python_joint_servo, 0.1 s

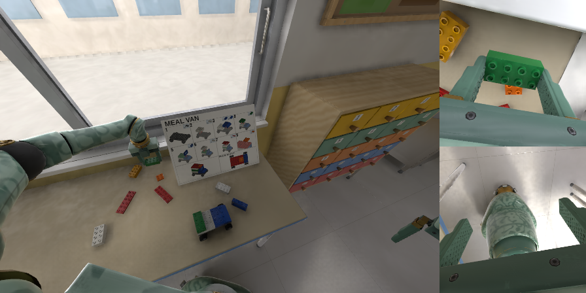R joints 107 97 -108 126 -127 110 -136, 295 -440 202, -16 1 -99, -76 -64 12, 110. L joints 73 55 -84 73 -124 83 24, 528 422 66, 2 0 -100, 49 -87 1, 62. Torso joints 299. Base. Camera 161 16 615, 68 14 -72, 20 -98 0
right.servo_j([1.863, 1.699, -1.878, 2.196, -2.225, 1.921, -2.380])
right.gripper.move(0.110)
left.servo_j([1.272, 0.962, -1.464, 1.270, -2.164, 1.453, 0.412])
left.gripper.move(0.062)
torso.move(0.299)
base.move(0.000, 0.000, 0.000)

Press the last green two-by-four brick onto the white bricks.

right.servo_j([1.863, 1.699, -1.878, 2.196, -2.225, 1.920, -2.379])
left.servo_j([1.320, 1.062, -1.525, 1.520, -2.183, 1.479, 0.378])
left.gripper.move(0.052)
